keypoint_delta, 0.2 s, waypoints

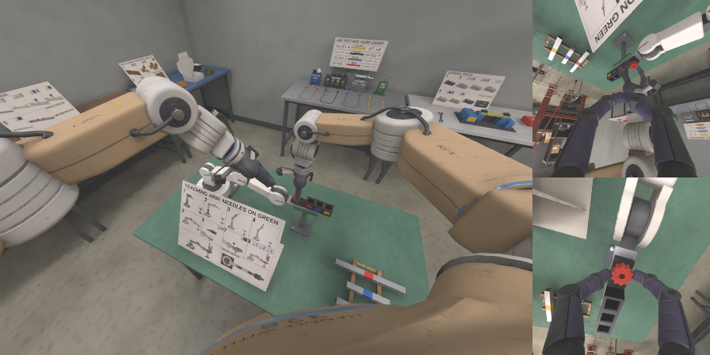R 122 557 438, 1 100 0, 20 -1 98, 28, tips 0 -22 145, 0 23 146. L 13 364 343, 55 80 22, -40 3 91, 0, tips 0 8 146, 0 -1 145. Base. Camera 760, 0 72 70, 100 0 0

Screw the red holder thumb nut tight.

R500498499519500495479500506t500497500i500502500 L500500500t500470481i500537470 B500500500
